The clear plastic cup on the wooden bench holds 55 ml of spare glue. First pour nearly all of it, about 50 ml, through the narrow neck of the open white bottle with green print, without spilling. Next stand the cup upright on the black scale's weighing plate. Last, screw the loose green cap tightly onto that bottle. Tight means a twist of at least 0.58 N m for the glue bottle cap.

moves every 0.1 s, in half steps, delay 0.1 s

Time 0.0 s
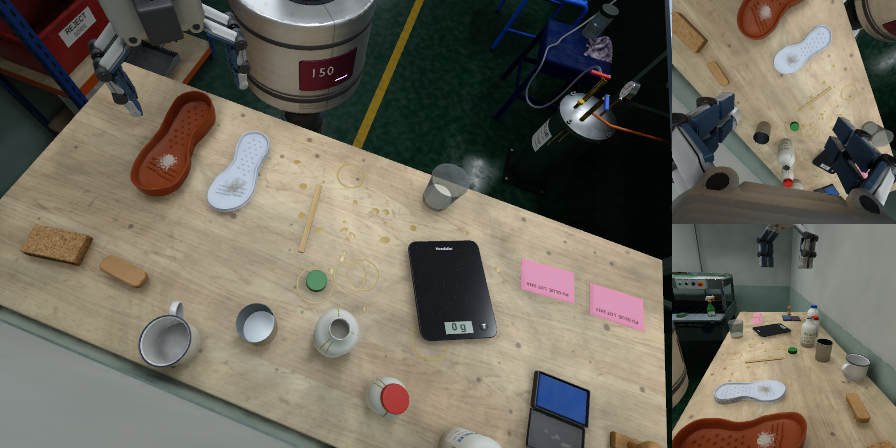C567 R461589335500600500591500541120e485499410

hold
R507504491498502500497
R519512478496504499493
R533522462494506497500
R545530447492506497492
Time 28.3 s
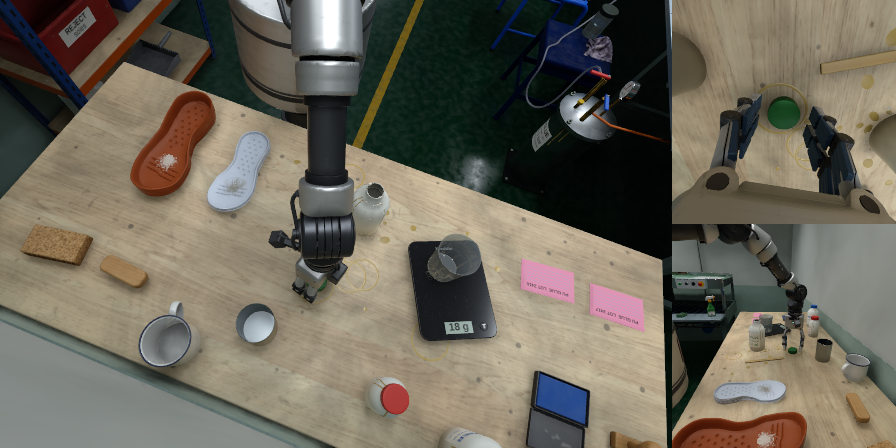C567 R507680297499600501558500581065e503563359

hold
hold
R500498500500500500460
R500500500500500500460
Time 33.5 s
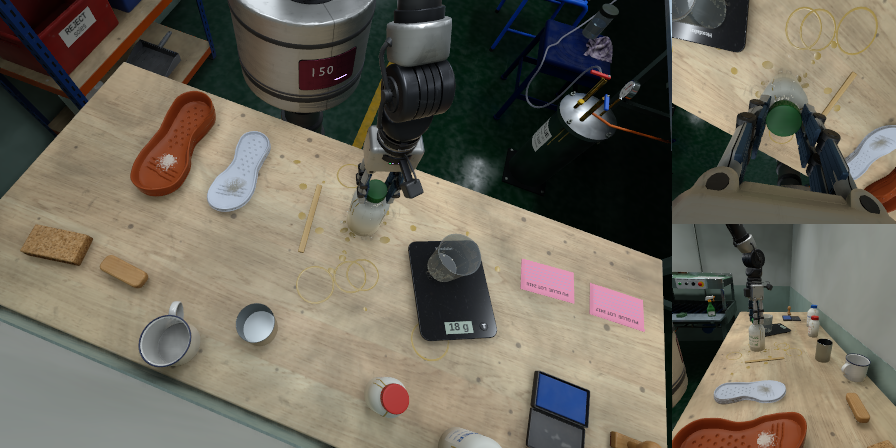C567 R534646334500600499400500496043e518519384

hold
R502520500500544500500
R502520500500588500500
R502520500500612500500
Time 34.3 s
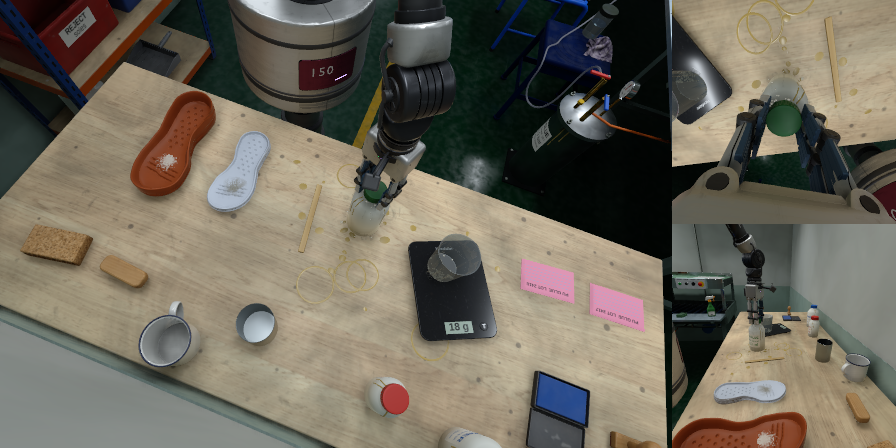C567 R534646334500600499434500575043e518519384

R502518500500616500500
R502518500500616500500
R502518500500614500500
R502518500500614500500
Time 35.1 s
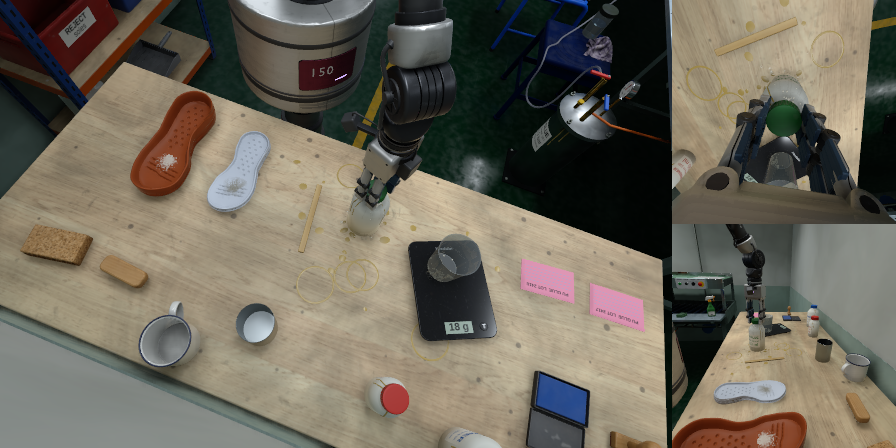C567 R534646334499600500577500564043e518519384

R500516500500616500500
R500516500500616500500
R500516500500614500500
R500516500500614500500
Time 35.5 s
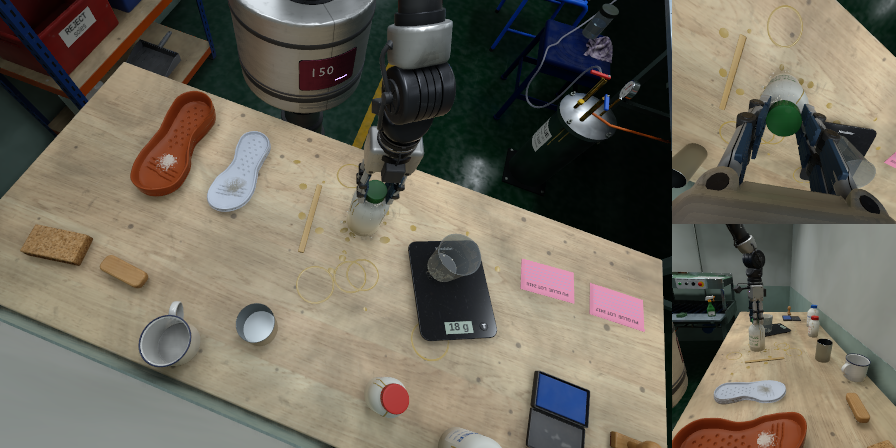C567 R534646334500600500599500489043e518520384

R500516500500616500500
R500516500500616500500
R500514500500608500500
R500514500500570500500
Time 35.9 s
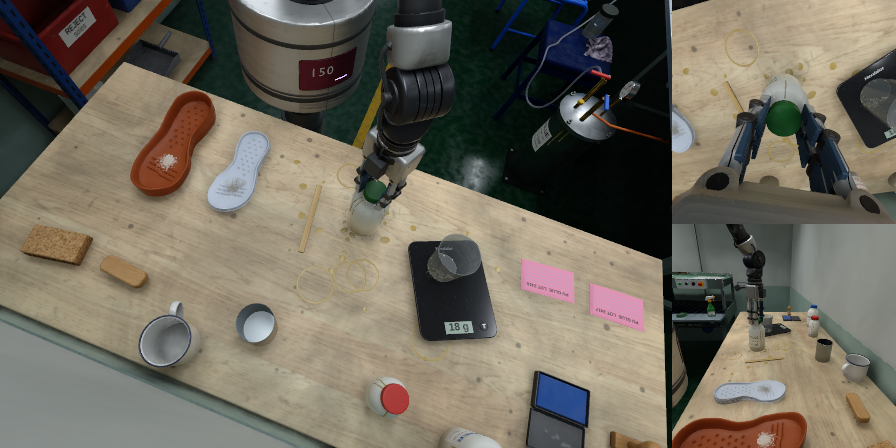C567 R535646334500600500562500421043e518520384

R500514500500530500500
hold
hold
hold
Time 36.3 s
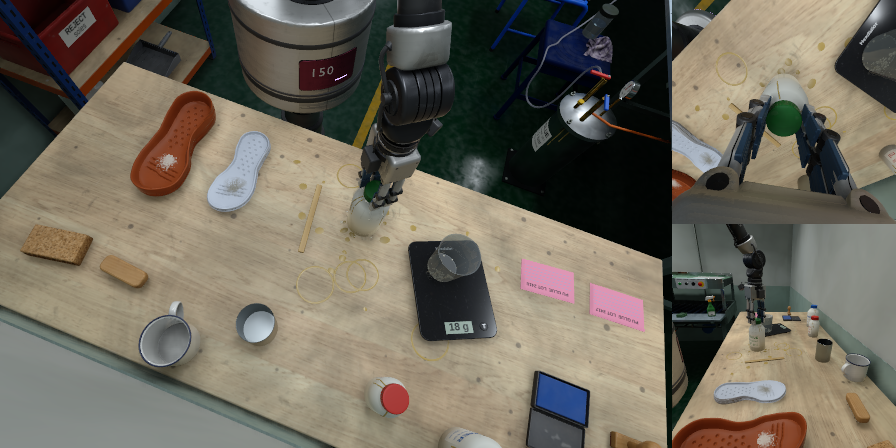C567 R535646334500600500536500407043e518520384

hold
hold
hold
hold
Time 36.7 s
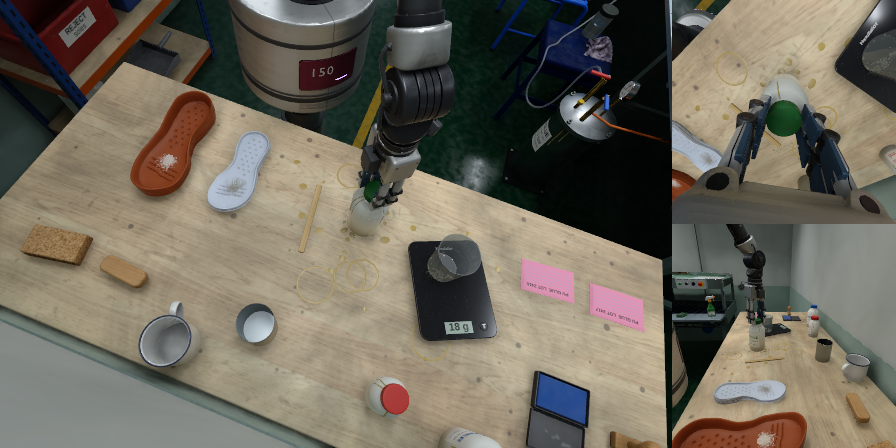C567 R535646334500600501535500406043e518520384

hold
hold
R500508500
R500502500498502500519
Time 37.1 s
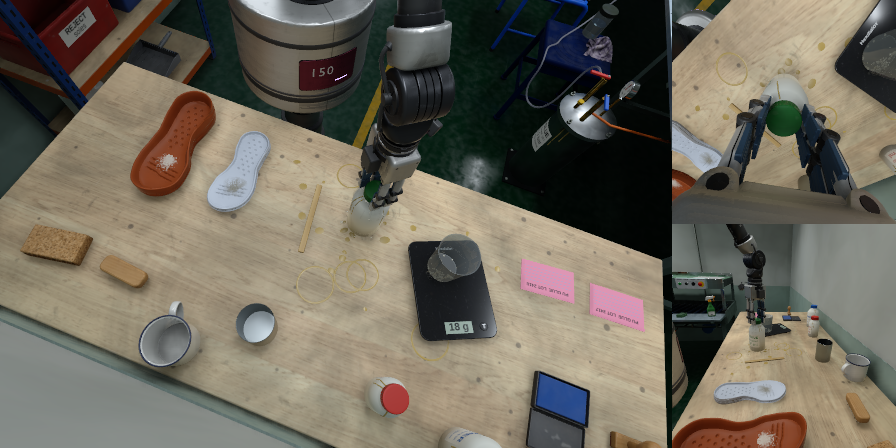C567 R535646334500600501535500406043e518520384

R500500500
hold
R500498500500500500500
hold
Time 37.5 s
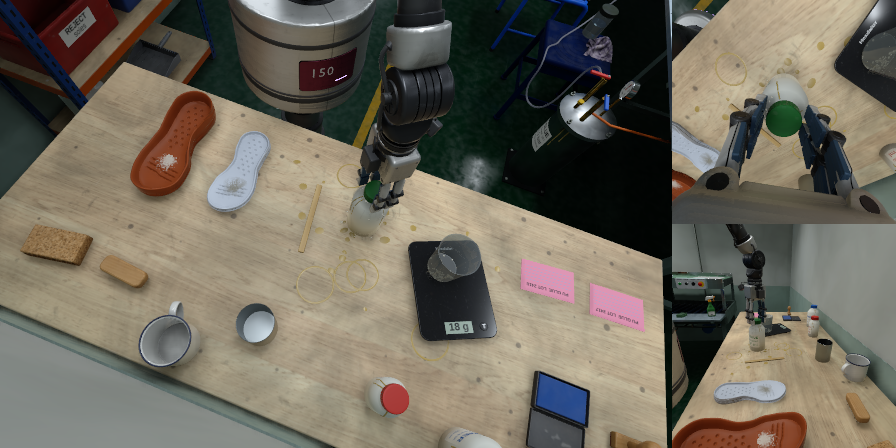C567 R535647334500600500535500406056e518519384

hold
R500500500500498500500
R500498500497486506500
R498496498494470513500
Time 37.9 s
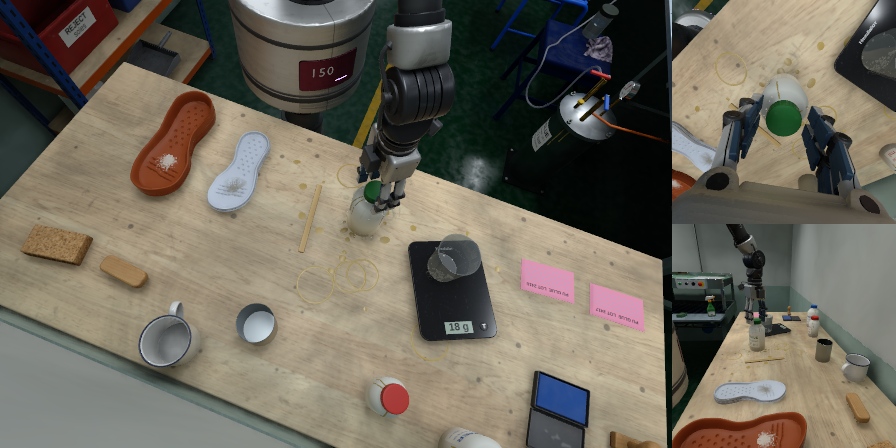C567 R535646334500600500536500407062e518519384

R498494498489450521500
R497494496482436526500
R497496496479436525500
R497498496479446523500
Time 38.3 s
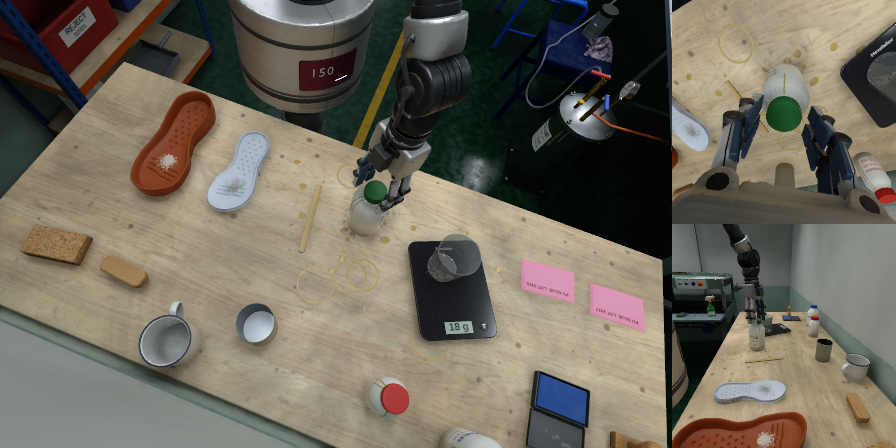C567 R534645333489599491562500422062e522518387

R499500496479456519500
R501500496482464514500
R501502496485470510497
R499500496487476508460
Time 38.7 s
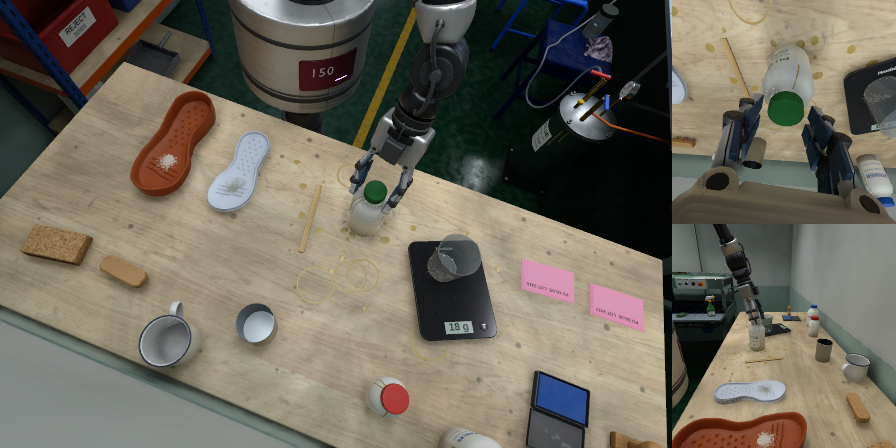C567 R534645332482594470586500449062e525516391

R500500498491486505460
R500500500496496501460
R500500500500500500460
R500500500500500500490
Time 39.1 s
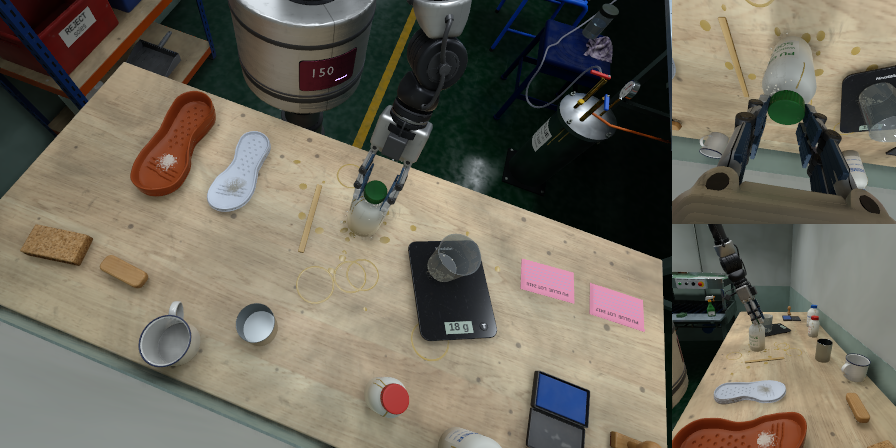C567 R534645332482591463590500456044e526515392

R500500500500500500490
R500500500500500500490
hold
hold
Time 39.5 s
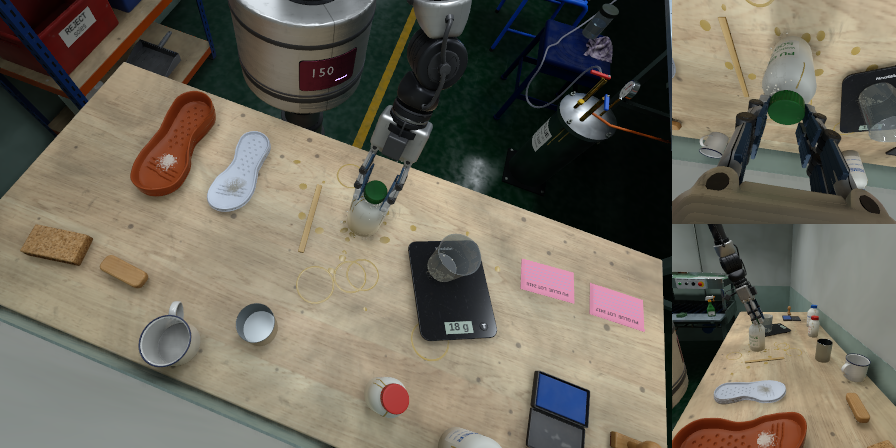C567 R534645332482591464590500456044e526515392

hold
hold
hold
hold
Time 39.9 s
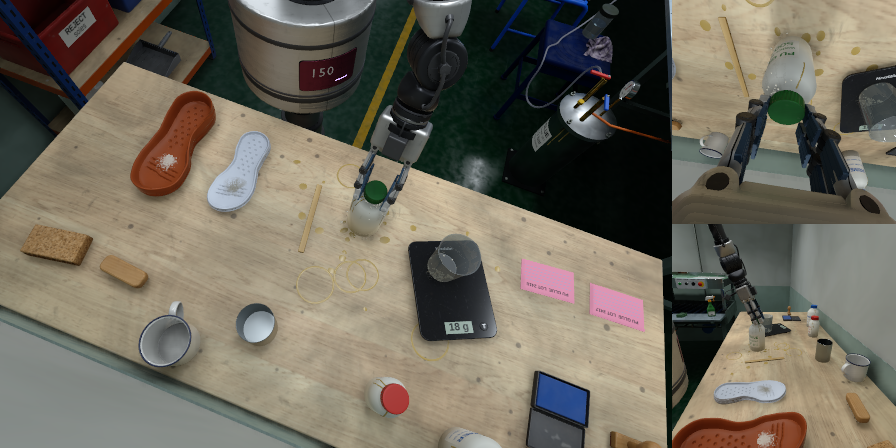C567 R534645332482591464590500456044e526515392

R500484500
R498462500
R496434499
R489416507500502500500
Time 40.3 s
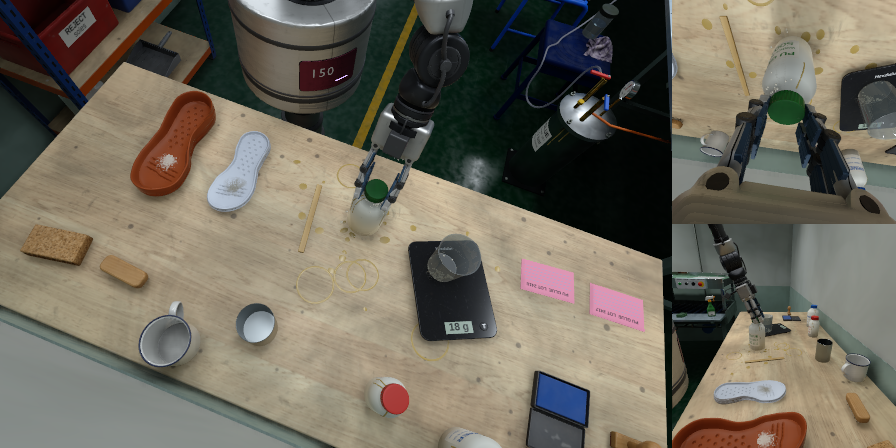C567 R534641332482591464590500456045e524511396

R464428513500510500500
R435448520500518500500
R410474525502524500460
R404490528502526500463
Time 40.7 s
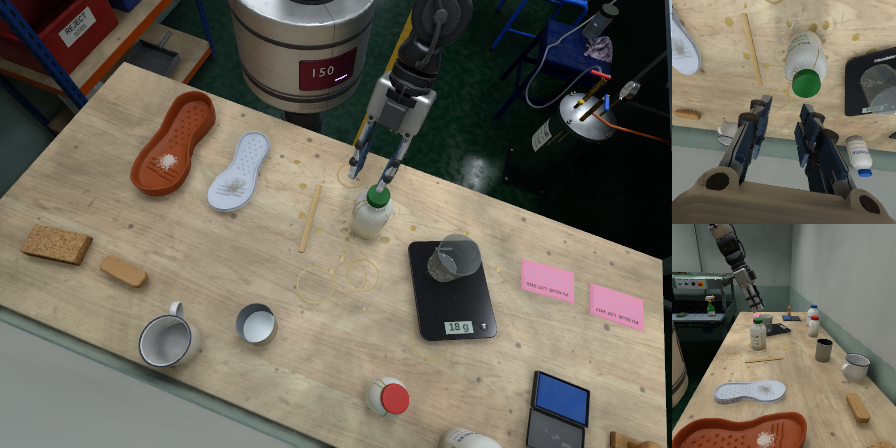C567 R527628334480591464587499451037e518505403

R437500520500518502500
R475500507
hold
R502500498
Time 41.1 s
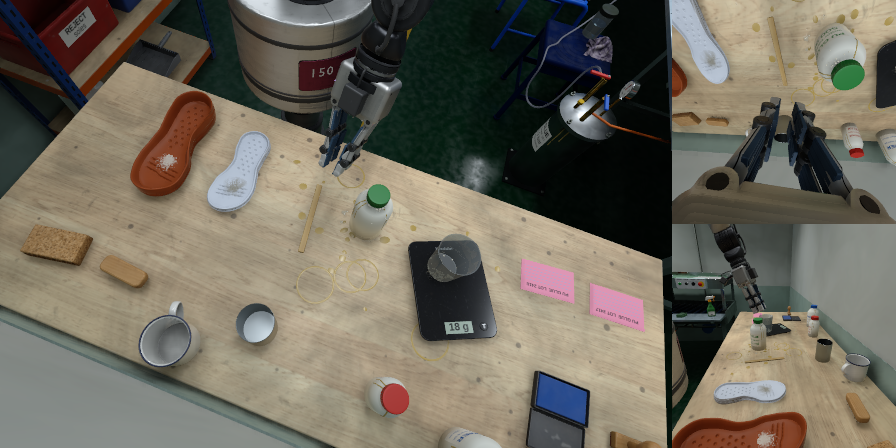C567 R514626338476591467581500441009e512502405

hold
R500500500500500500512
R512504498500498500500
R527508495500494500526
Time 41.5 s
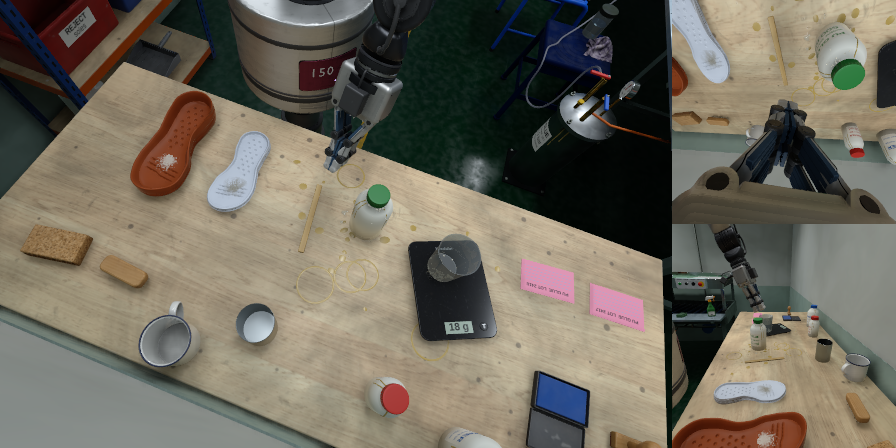C567 R514626338476591467580500441000e512502405

R539512495500490500500
R545514494500490500530
R547514494500490500500
R545514494500490500527
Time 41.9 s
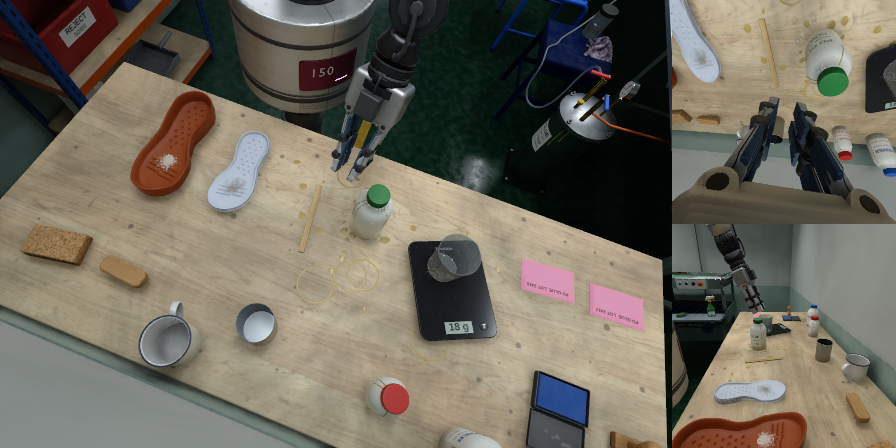C567 R522629337478591466584500446031e517504403

R545514494500488500500
R545514492500488498523
R547518492500490498500
R544522490500490500506
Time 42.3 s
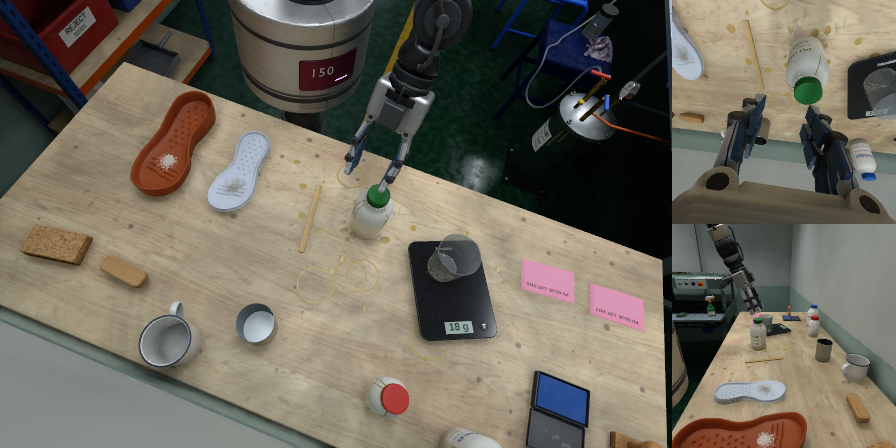C567 R530632336480591465588500452059e521506401

R528538486500492500500
R509552479500496500495
R495556477
R493548479
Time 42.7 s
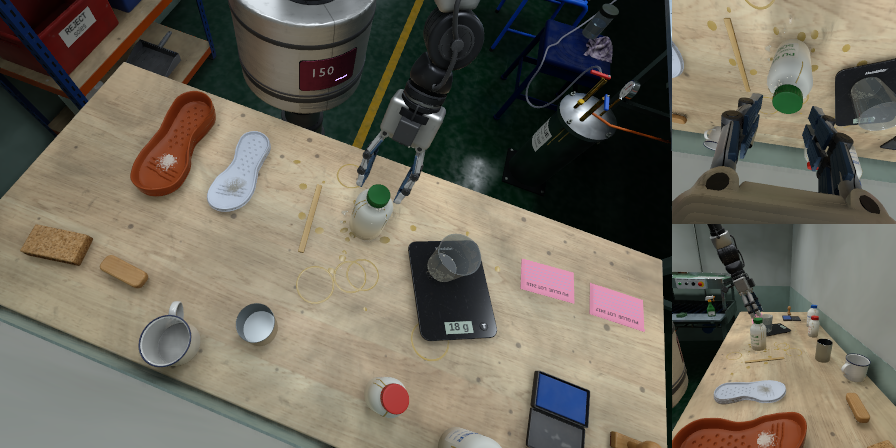C567 R536639333482591464590501456062e525512396

R493528489
R496510497
hold
R500500500500498500460
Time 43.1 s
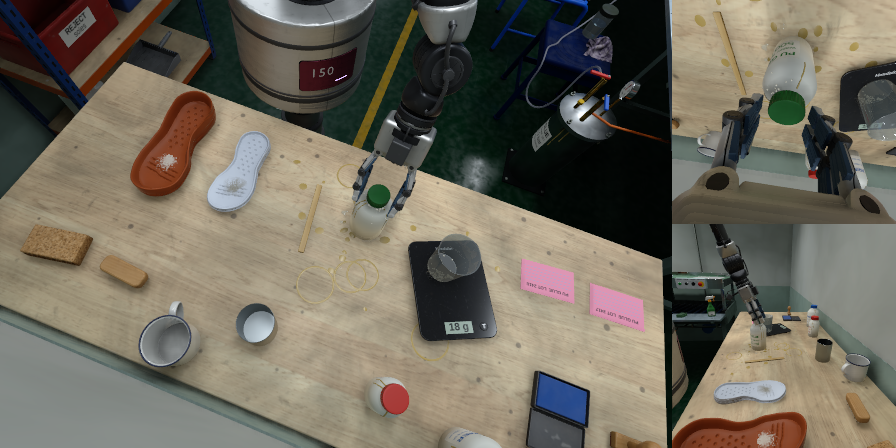C567 R535645330482591464590500456062e527516391

R500500500500498500460
R500500500500500500460
R500500500500500500460
R500500500500500500460
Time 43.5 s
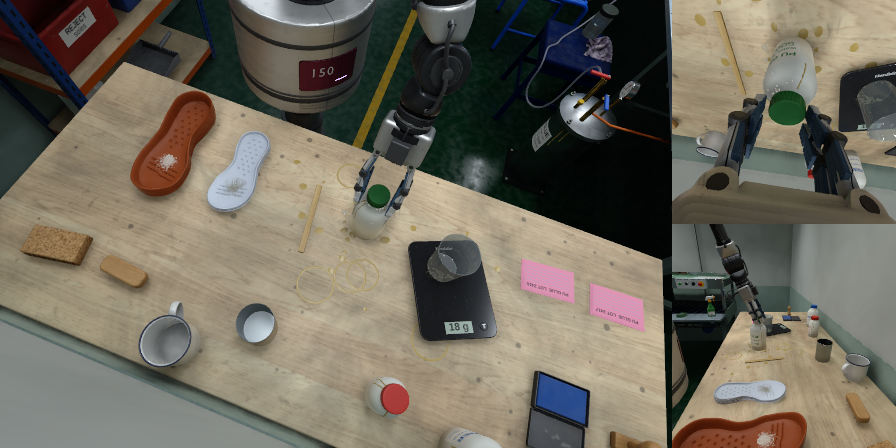C567 R535645330482591464590500457051e527516391

R500500500500500500490
R500500500500500500490
R500500500500500500490
hold
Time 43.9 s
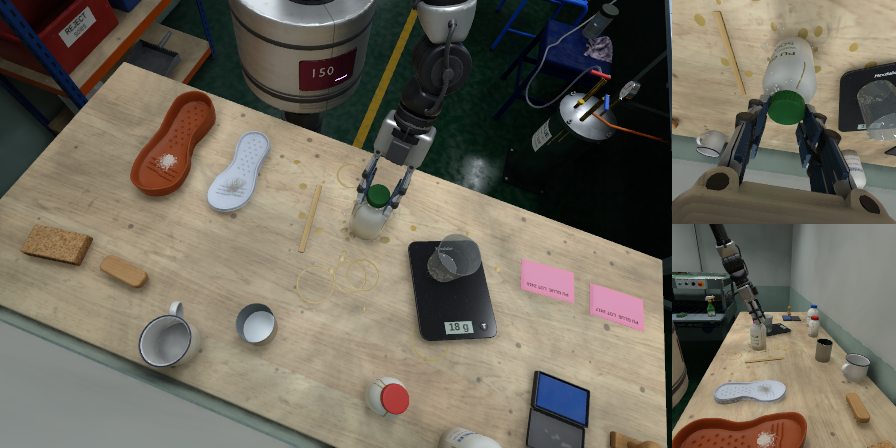C567 R535645330482591464590500457044e527516391

hold
hold
hold
R500482500
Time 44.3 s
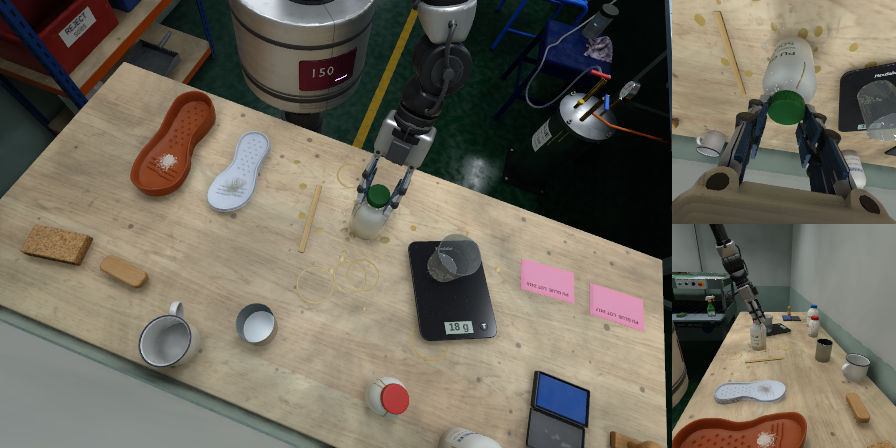C567 R535645330482591464590500457044e527516391

R498462500
R498432502
R489416507500504500500
R464422513500512500500
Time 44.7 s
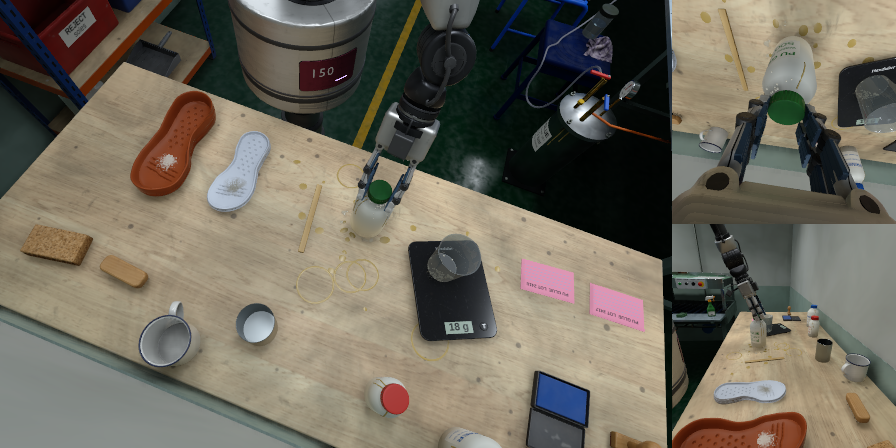C567 R535639330482591464590500457044e524512395

R433440521500518500500
R408468528500524500500
R395486531500528500500
R393498534500530502500
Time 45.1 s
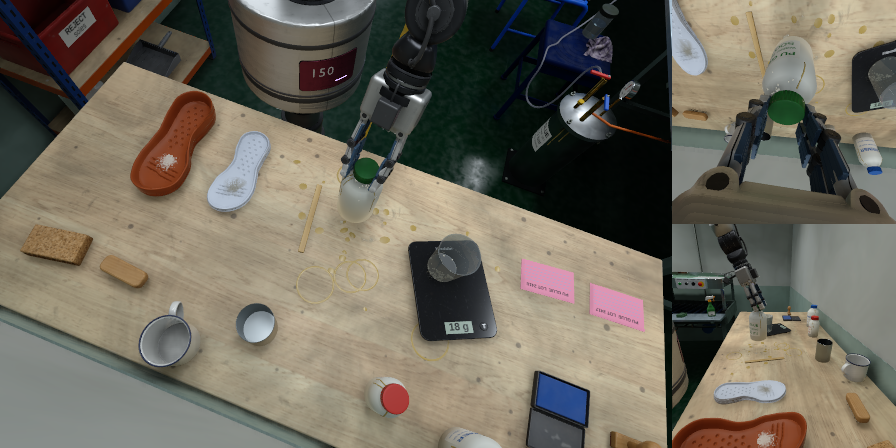C567 R523627334479591466585500447044e516504403

R393498534500530502500
R393498534500530500500
R393496534500528500500
R393498534500528502500
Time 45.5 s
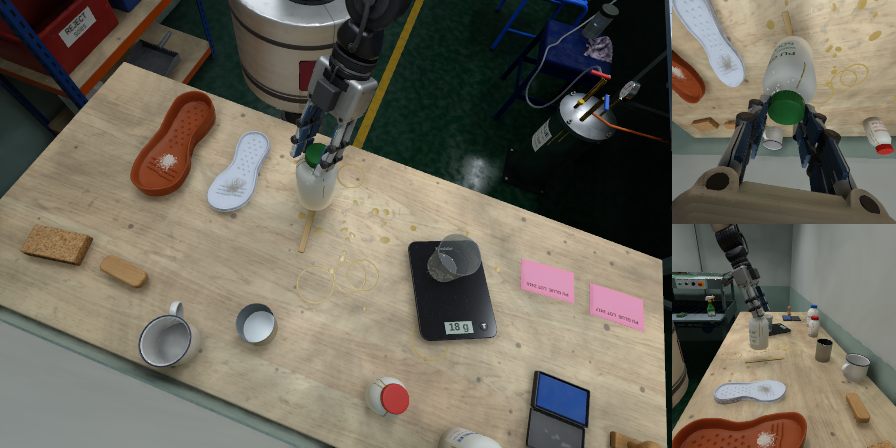C567 R501627340472591471572499430044e507501406

R395498535500530502500
R395498535500530502500
R395496535502530500500
R393496534502530500500
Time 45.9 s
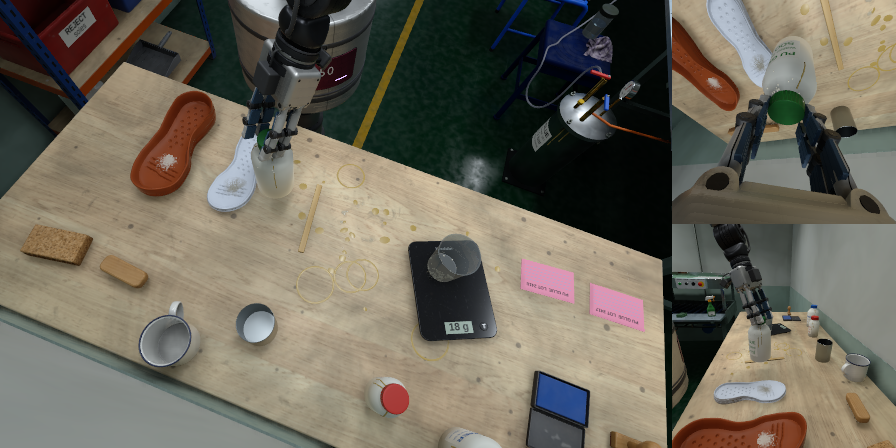C567 R476627348466591478554499416044e496499408

R393496534500530502500
R393496532500528502500
R393496532500528502500
R393498532500530502500
